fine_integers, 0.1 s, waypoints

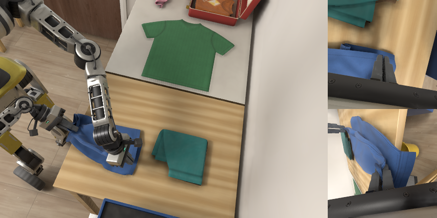R 340 44 832, 77 23 -59, -47 -42 -78, 4. L 612 43 858, 35 10 -93, 28 -96 0, 3. Base. Camera 823 -217 1836, -19 47 -86, 87 50 8
34024,4354,83212,-20511,11330,-8322,398,61241,4307,85777,-30063,-4334,-5677,305,0,0,0

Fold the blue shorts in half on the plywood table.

34445,3083,82627,-18642,12945,-7567,0,61814,2501,83655,-29942,-4340,-6169,595,2,-1,-7
